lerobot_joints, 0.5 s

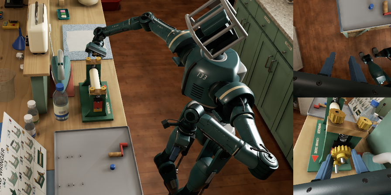R joints 64 83 -96 55 -8 79 31, 416 -532 988, 45 77 -45, 84 -21 50, 43. L joints 85 78 -64 136 -89 98 -158, 350 292 1127, 27 1 -96, -55 -82 -16, 34. Torso joints 467. Base. Camera 952 1141 2286, -36 -67 -65, -91 40 9
{"right_j1.pos": 64.0, "right_j2.pos": 82.7, "right_j3.pos": -95.7, "right_j4.pos": 55.1, "right_j5.pos": -8.1, "right_j6.pos": 78.7, "right_j7.pos": 31.0, "right_grip.pos": 39, "left_j1.pos": 85.1, "left_j2.pos": 78.0, "left_j3.pos": -64.2, "left_j4.pos": 136.0, "left_j5.pos": -89.1, "left_j6.pos": 97.6, "left_j7.pos": -157.8, "left_grip.pos": 31, "t1.pos": 467.0, "forward.pos": 0.0, "left.pos": 0.0, "turn_left.pos": 0.0}

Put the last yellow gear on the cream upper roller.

{"right_j1.pos": 64.5, "right_j2.pos": 83.7, "right_j3.pos": -95.2, "right_j4.pos": 59.1, "right_j5.pos": -9.3, "right_j6.pos": 75.7, "right_j7.pos": 32.2, "right_grip.pos": 28, "left_j1.pos": 85.0, "left_j2.pos": 78.2, "left_j3.pos": -64.2, "left_j4.pos": 135.9, "left_j5.pos": -89.2, "left_j6.pos": 97.4, "left_j7.pos": -158.0, "left_grip.pos": 31, "t1.pos": 467.0, "forward.pos": 0.0, "left.pos": -0.1, "turn_left.pos": 0.0}
